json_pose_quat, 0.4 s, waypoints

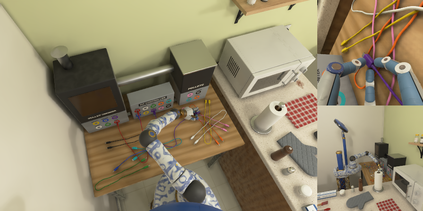R 569 -282 22, 13 -75 -65, -11 64 -76, 19, tips 0 -18 147, 15 9 147, -15 8 147. Base. Camera 9 180 1335, 47 -15 -87, -32 -95 -1
{"arm": {"position": [0.569, -0.282, 0.022], "rotation": [0.037, -0.076, 0.904, -0.419], "gripper": 0.019, "thumb": [0.000, -0.018, 0.147], "index": [0.015, 0.009, 0.147], "middle": [-0.015, 0.008, 0.147]}, "base": [0.000, 0.000, 0.000]}

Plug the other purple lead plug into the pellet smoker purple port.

{"arm": {"position": [0.569, -0.282, 0.020], "gripper": 0.014, "thumb": [0.000, -0.017, 0.147], "index": [0.008, 0.005, 0.144], "middle": [-0.008, 0.005, 0.144]}}
